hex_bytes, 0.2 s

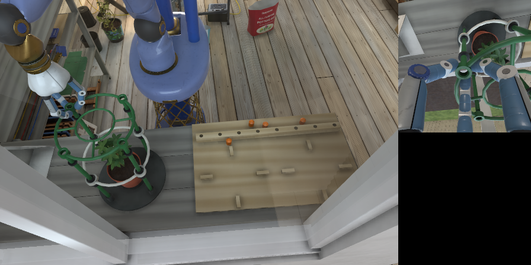R -384 546 442, 0 100 -2, 81 -1 -58, 19, tips 0 -19 146, 14 9 145, -14 9 145. Base. Camera 887, -6 84 54, 100 7 0

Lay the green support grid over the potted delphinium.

7FD806848800800800F8580080080080D7F97FF800800800800800800
